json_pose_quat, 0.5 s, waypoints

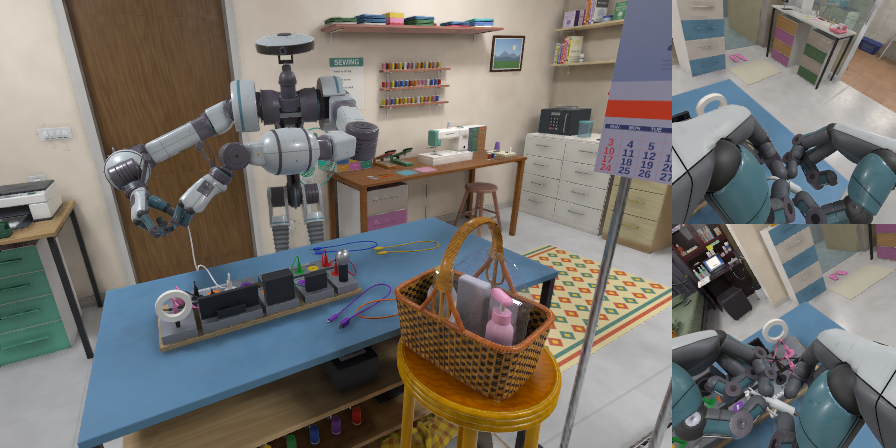R 676 -404 194, 12 79 -60, 92 -32 -23, 9, tips 24 37 134, 26 79 135, 9 54 92. L 682 -389 213, -35 -56 -75, -93 32 20, 0, tips 24 -49 133, 27 -69 136, 9 -55 80. Base. Camera 1792 -115 576, -92 16 -35, 19 98 -4
{"right": {"position": [0.676, -0.404, 0.194], "rotation": [0.337, -0.756, -0.478, -0.295], "gripper": 0.009, "thumb": [0.024, 0.037, 0.134], "index": [0.026, 0.079, 0.135], "middle": [0.009, 0.054, 0.092]}, "left": {"position": [0.682, -0.389, 0.213], "rotation": [0.334, 0.572, -0.739, 0.122], "gripper": 0.000, "thumb": [0.024, -0.049, 0.133], "index": [0.027, -0.069, 0.136], "middle": [0.009, -0.055, 0.080]}, "base": [0.000, 0.000, 0.000]}

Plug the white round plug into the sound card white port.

{"right": {"position": [0.663, -0.416, 0.206], "rotation": [0.324, -0.759, -0.493, -0.275], "gripper": 0.008, "thumb": [0.024, 0.038, 0.134]}, "left": {"position": [0.699, -0.346, 0.201], "rotation": [0.268, 0.591, -0.754, 0.096], "thumb": [0.024, -0.052, 0.132], "index": [0.027, -0.066, 0.134], "middle": [0.009, -0.055, 0.082]}}
